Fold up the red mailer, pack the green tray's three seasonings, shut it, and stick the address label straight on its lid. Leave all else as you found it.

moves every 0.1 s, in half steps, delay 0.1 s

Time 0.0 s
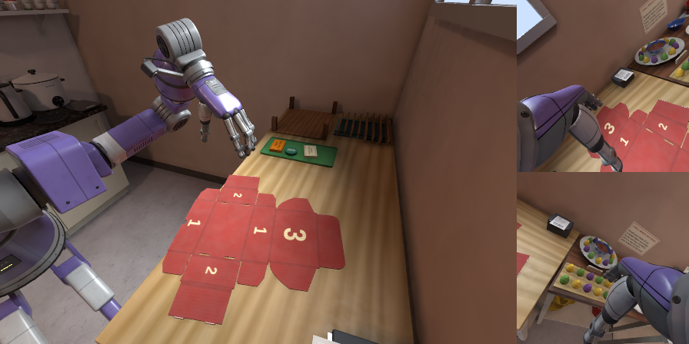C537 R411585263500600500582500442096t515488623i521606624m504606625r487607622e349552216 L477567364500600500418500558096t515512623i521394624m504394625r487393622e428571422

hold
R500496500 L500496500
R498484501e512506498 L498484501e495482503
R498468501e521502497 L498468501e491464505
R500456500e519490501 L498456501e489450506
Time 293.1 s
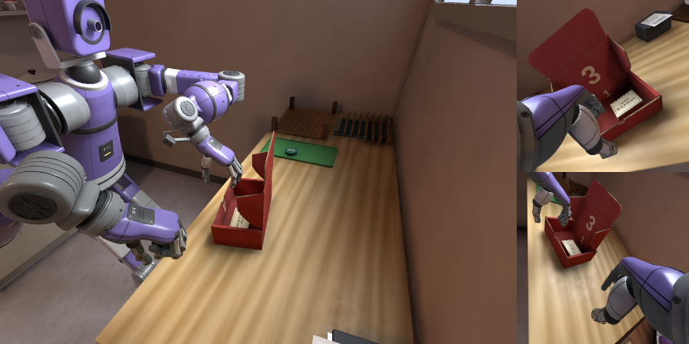C537 R452598316492600497593509536025t515519624i515574626m506544574r490540566e363559290 L467611391492600501402492516061t516492625i521415626m504415625r487415622e471563466

L520496621r500499500
L535498618
L550500609t499501500i500499500m500499500r500498500
L572500598r500499500e435486597
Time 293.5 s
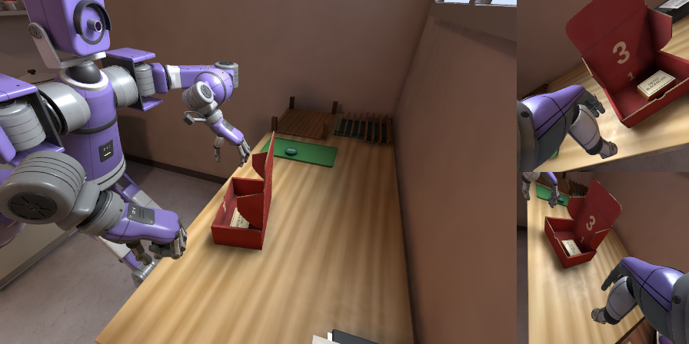C537 R452598316492600497593508536025t515519624i515574626m506544574r490540566e363559290 L472610417489599501402489516061t516492625i521415626m504415625r487415622e462561496

L586502590500498496500t500501500i500498500m500498500r500498500e439486576
L591504583499498494500t500501500r500499500e450490555
L593504583499500494500t500502500m500498500r500498500
L592502582499500494500i500499500
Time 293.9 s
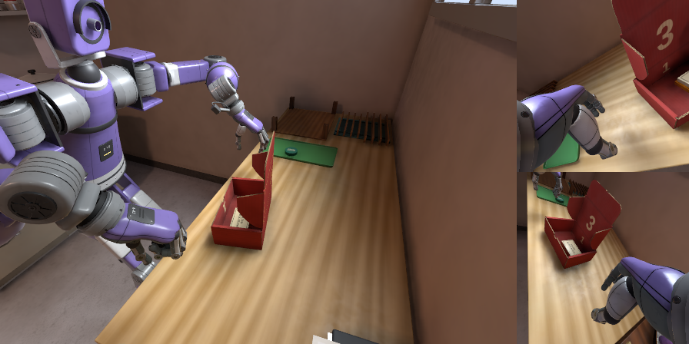C537 R452598316492600497593509536025t515519624i515574626m506544574r490540566e363559290 L490611437491600501402491515064t515493625i521413626m504414625r487413622e449559514

L593502583501500493500t500502500i500498500m500498500r500498500
L590502581501500493500
L590504581499500494500t500502500m500498500
L584504575499500494500r500499500
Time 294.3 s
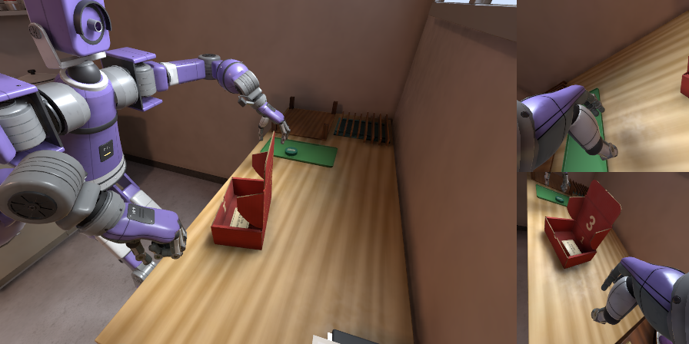C537 R452598316492600497593509536025t515519624i515574626m506544574r490540566e363559290 L510611455495600501401495516068t515495625i521412626m504412625r487411622e443559519

L575502566i500499500r500499500
L565502556500500496500
L549502544500500496500
L528502526
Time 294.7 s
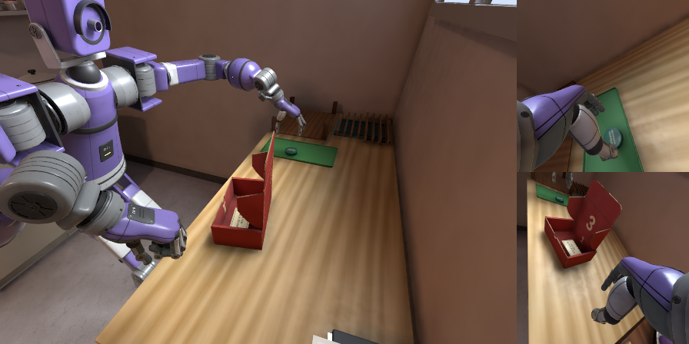C537 R452598316492600497593509536025t515519624i515574626m506544574r490540566e363559290 L527612470498600500401498516070t515496625i521411626m504410625r487410622e443559519

L508500507e502494499
hold
hold
L502524499t500501500i500498500
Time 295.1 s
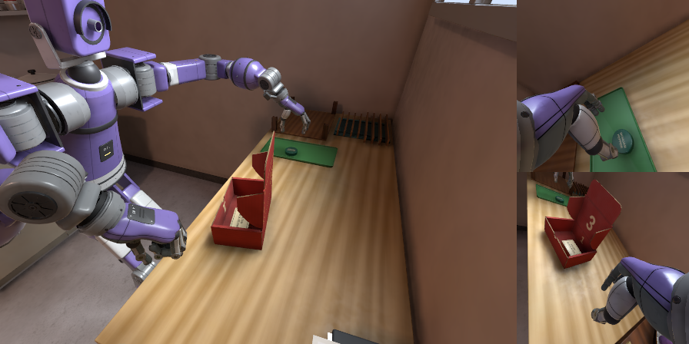C537 R452598316492600497593509536025t515519624i515574626m506544574r490540566e363559290 L530612473500600500401500516070t515496625i521411626m504410625r487410622e444559519

L504550500t500496500i500501500m500501500
L507568501t500499500i500501500
L505574502t500497500i500501500
L503570501t500502500
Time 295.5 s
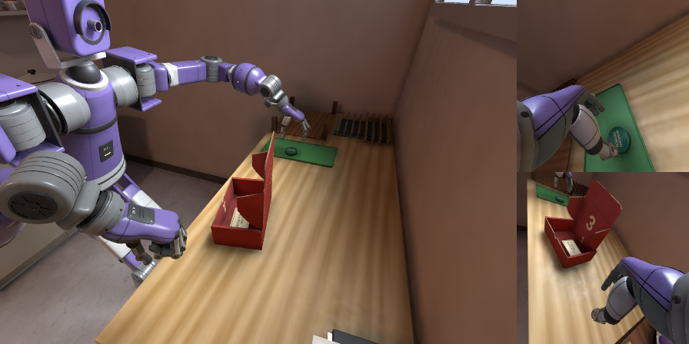C537 R452598316492600497593509536025t515519624i515574626m506544574r490540566e363559290 L531621473499600500401499516068t515494625i521411626m504411625r487410622e445561517

L502560499
L500548500
L500532500
L500518500
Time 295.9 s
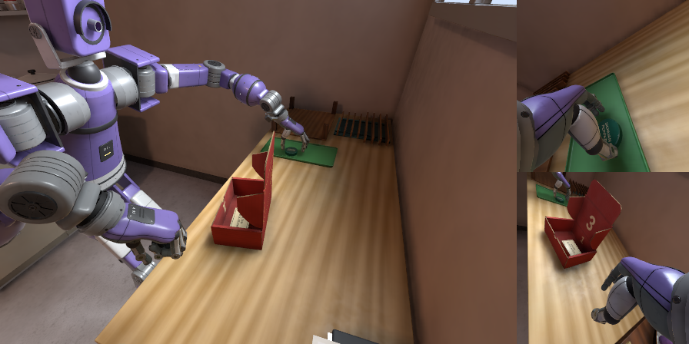C537 R452598316492600497593509536025t515519624i515574626m506544574r490540566e363559290 L532634473499600500401499516069t515496625i521411626m504411625r487410622e446565515

hold
hold
Lt500499500i500501500m500503500r500503500
Lt500493500i500507500m500508500r500508500
Lt500490500i500510500m500512500r500512500
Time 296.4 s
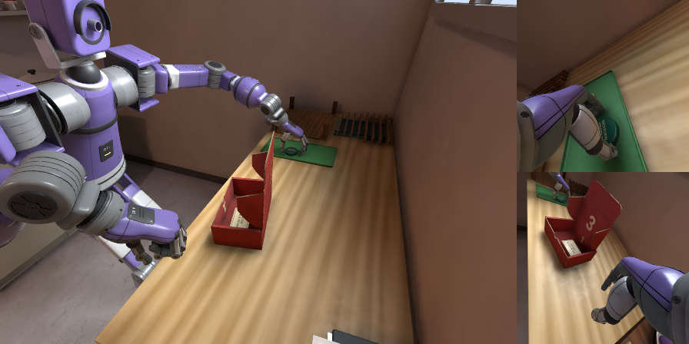C537 R452598316492600497593509536025t515519624i515574626m506544574r490540566e363559290 L532637473499600500401499516069t515496625i521411626m504412625r487410622e447566515

Lt500490500i500510500m500512500r500512500
Lt500490500i500510500m500505500r500505500
Lt500503500i500505500m500499500r500504500
Lt500500499i500501499m500502499r500505500
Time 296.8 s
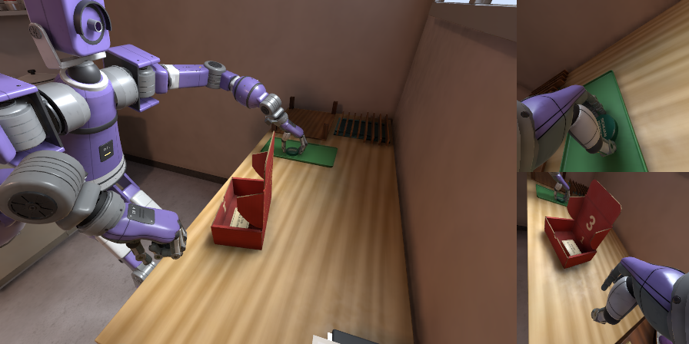C537 R452598316492600497593509536025t515519624i515574626m506544574r490540566e363559290 L532637473499600500401500516050t515488625i521422626m504422626r487423622e447566515

Lt500495499i500502499m500504499
Lt501488499i500504499m500505499
Lt501488499
Lt500487499i500507499m501506499r500501500
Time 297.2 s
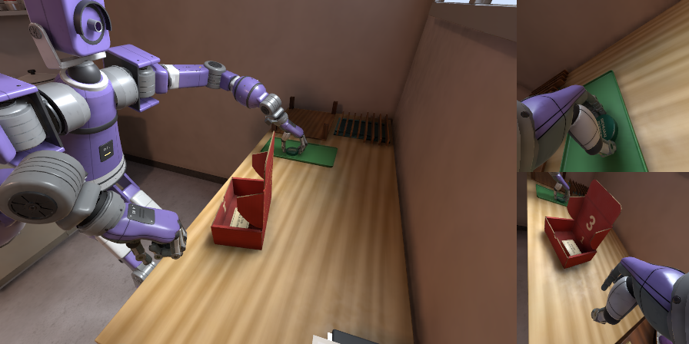C537 R452598316492600497593509536025t515519624i515574626m506544574r490540566e363559290 L532637473499600500401500516050t515488624i521423625m504422625r487428622e447566515

Lr500502500
hold
hold
L500474500
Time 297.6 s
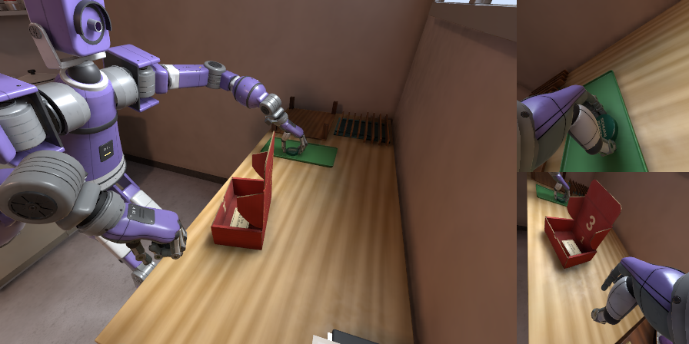C537 R452598316492600497593509536025t515519624i515574626m506544574r490540566e363559290 L532637473499600500401500516049t515487624i521424625m504423625r487430622e447566515

L500444500
L496418497e491470512
L487406489e491470512
L461422466501500502500e485476515
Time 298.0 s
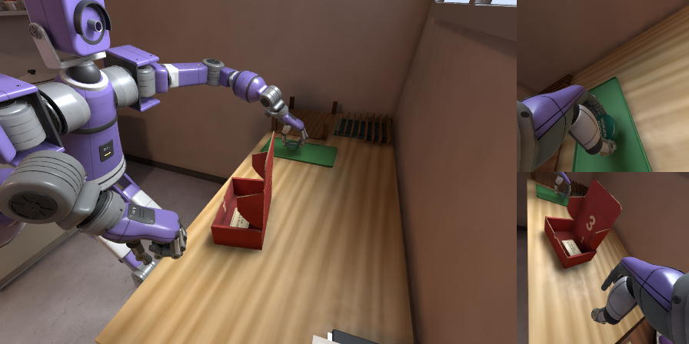C537 R452598316492600497593509536025t515519624i515574626m506544574r490540566e363559290 L532626473500600500401500516049t515488624i521424625m504423625r487430622e445563517

L433446441500500504500
L418470429501500506500
L412488423501500506500
L410496419501500506500
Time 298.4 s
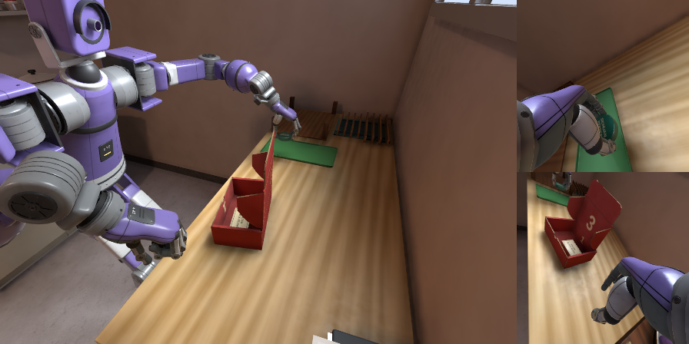C537 R452598316492600497593509536025t515519624i515574626m506544574r490540566e363559290 L519613462498600500401498516049t515488624i521424625m504423625r487430622e442559519

L410496419501500506500
L411496421501500506500e523498480
L411496421499500507500e530498475
L409494420499500507500e537504464
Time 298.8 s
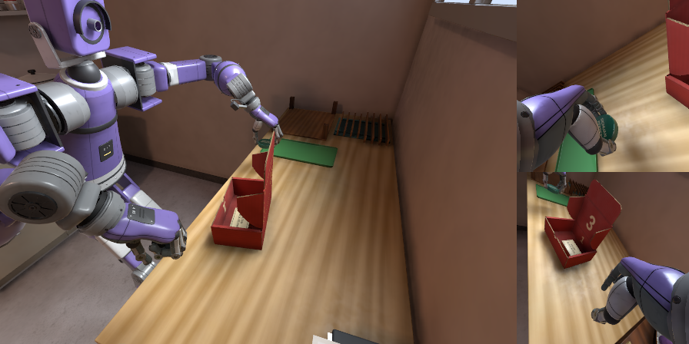C537 R452598316492600497593509536025t515519624i515574626m506544574r490540566e363559290 L499612445494600501401494515049t515488624i521424625m504423625r487430622e445559517

L411494421501500506500e547502452
L417496418501500506500
L419496410
L438500404
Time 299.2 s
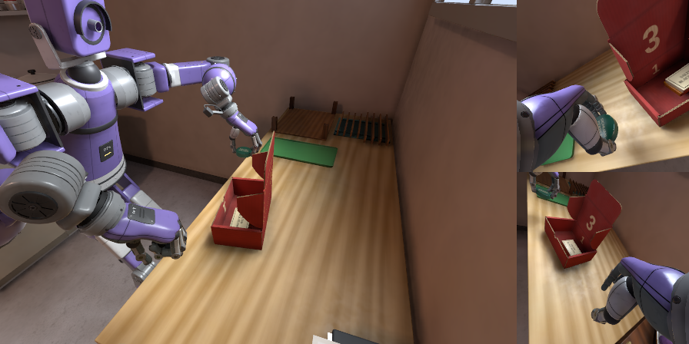C537 R452598316492600497593509536025t515519624i515574626m506544574r490540566e363559290 L480611428490600502402490515049t515488624i521424625m504423625r487430622e455560507

L457504391500502500500
L480508383500502496500e552510369
L501510390498500492500e535506381
L534514413497500490500e518506415
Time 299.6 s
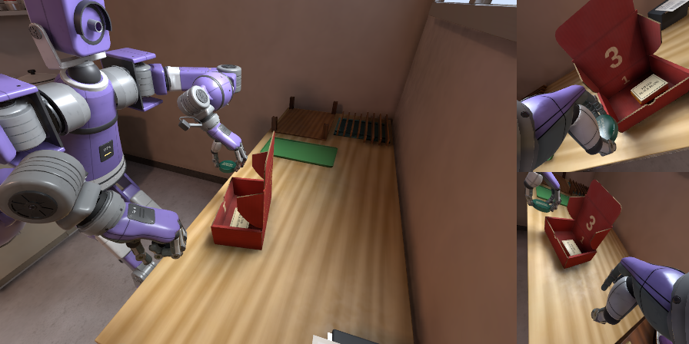C537 R452598316492600497593509536025t515519624i515574626m506544574r490540566e363559290 L470611404491600502402491516049t515488624i521424625m504423625r487430622e468563481

L564516438497500490500
L569514464498500492500
L562512480498500492500
L536504492
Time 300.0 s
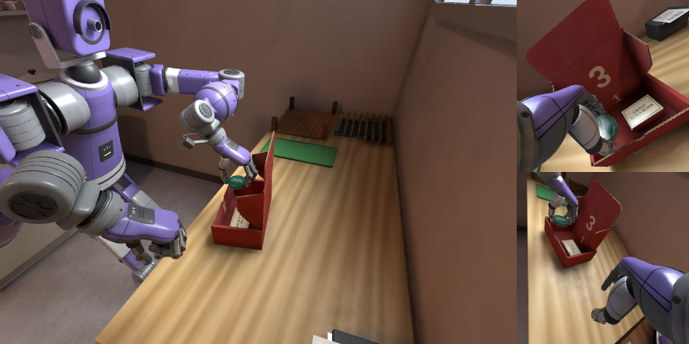C537 R452598316492600497593509536025t515519624i515574626m506544574r490540566e363559290 L481614390497600501401497515049t515488624i521424625m504423625r487430622e471564468

hold
hold
L501500502
hold
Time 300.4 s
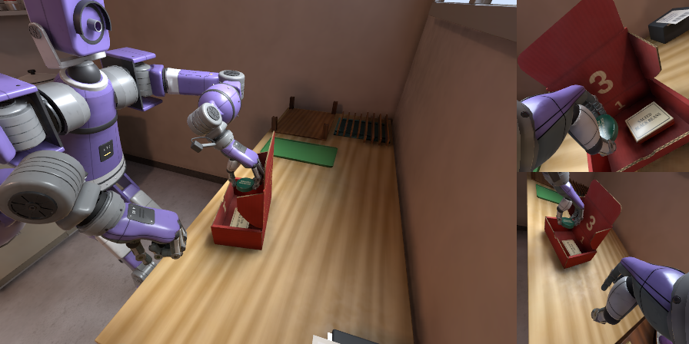C537 R452598316492600497593509536025t515519624i515574626m506544574r490540566e363559290 L485615389500600500401500515049t515488624i521424625m504423625r487430622e471565468

hold
L500532500
L500564500e496528502
L500578500500502500500e495534498
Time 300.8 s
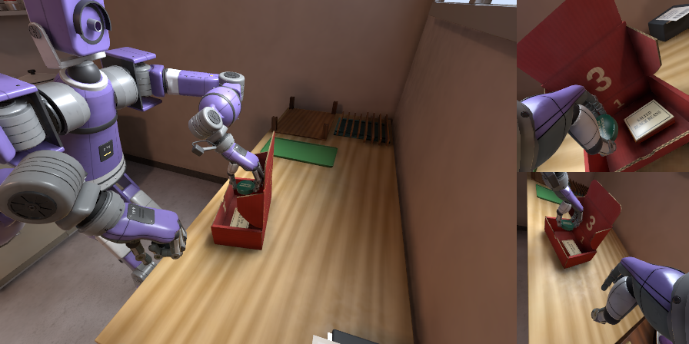C537 R452598316492600497593509536025t515519624i515574626m506544574r490540566e363559290 L485620389500600500401500515049t515488624i521424625m504423625r487430622e470566468

L500578500e493536499
L500562500e495530498
L500544500t501491499i500504500m500505499
L498526501t500497500i500501500m500502500
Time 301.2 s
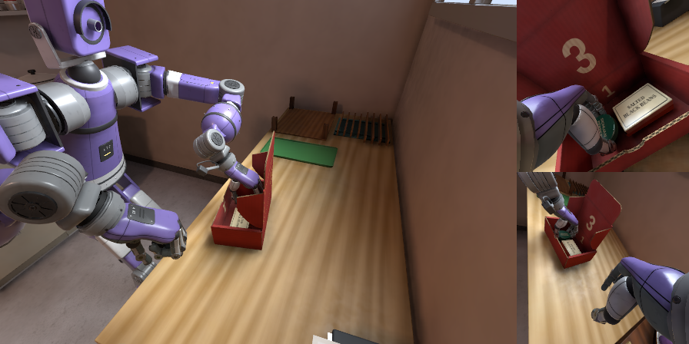C537 R452599316492600497593509536025t515519624i515574626m506544574r490540566e363559290 L486635389500600500401500516049t515488624i521424625m504423625r487430622e469573467

Lt500501500i500499500m500499500r500499500
Lt500501500i500499500r500498500
Lt500502500i500498500m500498500r500497500
Lt500502500i500497500m500497500r500497500
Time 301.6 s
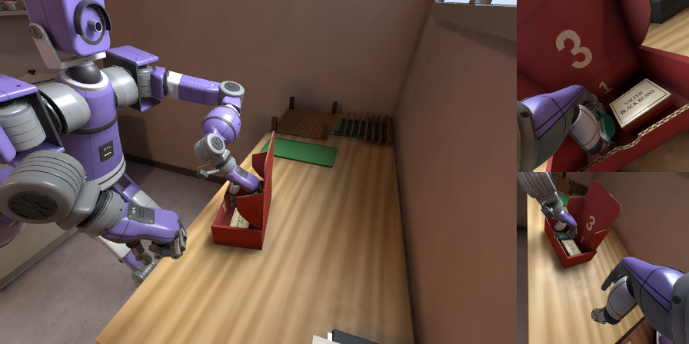C537 R452598316492600497593509536025t515519624i515574626m506544574r490540566e363559290 L485637389500600500401500516052t516489624i521423625m504421626r487429622e469575467

Lt500504500i500494500m500494500r500494500
Lt500502500m500495500r500489500
Lt499500500r500490500
Lr500493500
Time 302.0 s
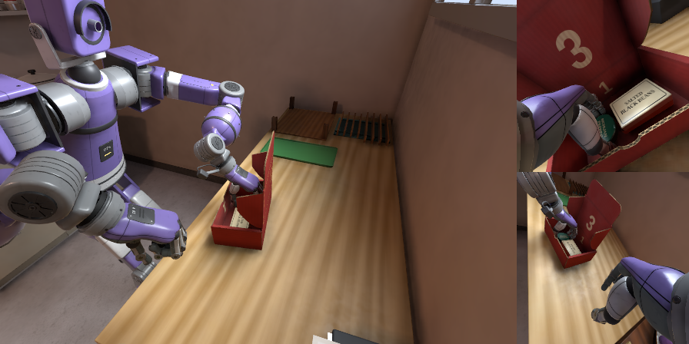C537 R452598316492600497593509536025t515519624i515574626m506544574r490540566e363559290 L485637389500600500401500516061t516492624i521417625m504416626r487420622e469575467

hold
Lt500499500i500499500
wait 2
L500472500
L500442500
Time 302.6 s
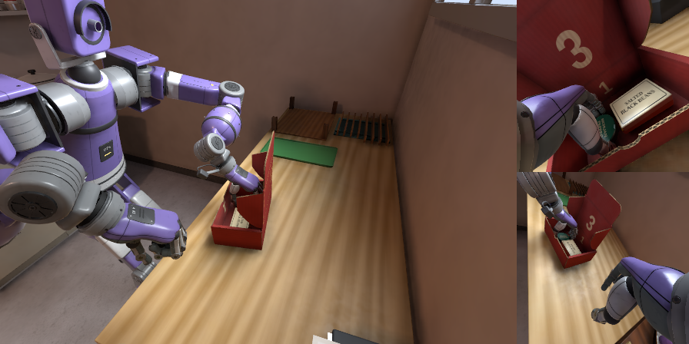C537 R452598316492600497593509536025t515519624i515574626m506544574r490540566e363559290 L485637389500600500401500516060t515491624i521416625m504415626r487415622e469575467

L500414500e508454502
L492404502e509446504
L461418512500500504500
L430440527502500508500
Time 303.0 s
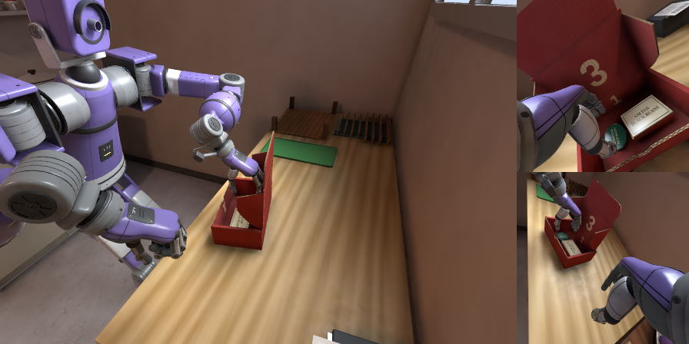C537 R452598316492600497593509536025t515519624i515574626m506544574r490540566e363559290 L485620389500600500401500516060t515491624i521416625m504415626r487415622e470567468

L426466552502500512500
L442486577502500512500e487492568
L473494601503500510500e475486600
L504492612502506508500t500497500i500503500m500503500r500503500e456484624
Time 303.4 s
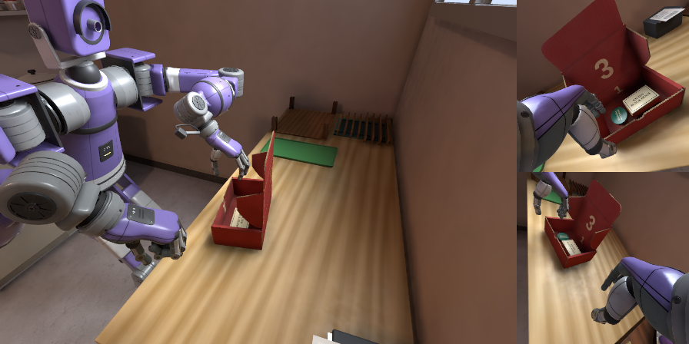C537 R452598316492600497593509536025t515519624i515574626m506544574r490540566e363559290 L471611400493600501402493516060t515491624i521416625m504415626r487415622e469563477

L517482602501524506500t500496500i500502500m500501500e439480631
L519468581502546504500t500492500i499505500m500503500r500506500
L519462556500560500500t500496500i500504500m500504500r500504500
L518462533499564498500i500502500m500502500r500505500
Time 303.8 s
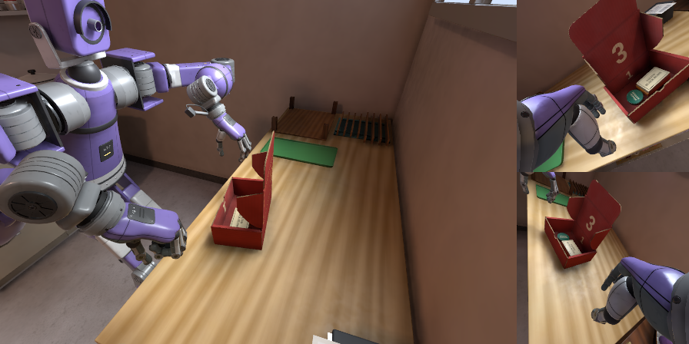C537 R452598316492600497593508536025t515519624i515574626m506544574r490540566e363559290 L473607421490599503406489533054t515487624i521418625m504417626r487419622e457559504

L517464523499562498500t500494499i500504499m500503499r500505500
L515466519498558496500t500496500i500505500m500505500
L508480511499536498500m500505500r500502500
Lt500501500i500499500m500500501
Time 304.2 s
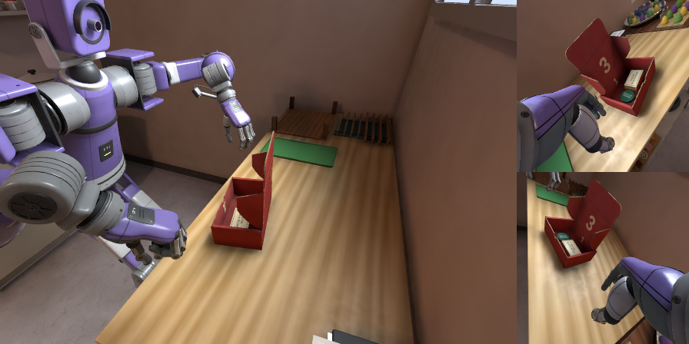C537 R452598316492600497593509536025t515519624i515574626m506544574r490540566e363559290 L476599427494600506431491571043t515481624i521424625m504422625r487425622e447556515

L500500500500502500500t500495500i500502500m500501500
Lt499500500i500501500m500502500
Lt500501500
Lt500502500
